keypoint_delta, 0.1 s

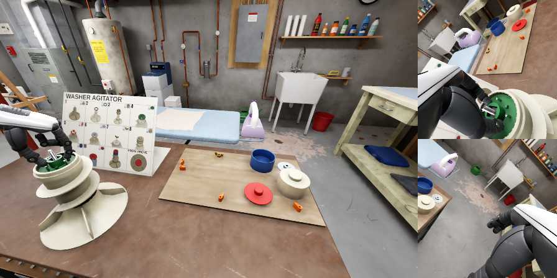R 439 22 69, 0 100 0, 31 0 95, 96, tips 15 -12 123, 21 106 124, 4 106 125. L -368 235 296, 0 100 0, -78 0 -62, 17, tips 14 -24 125, 15 -68 126, 6 -44 63. Base. Head 18 32. Camera 443, 0 53 85, 100 0 0

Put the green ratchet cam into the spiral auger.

L500501500512501509488501491t502484496i503516495m500500500 B500500500
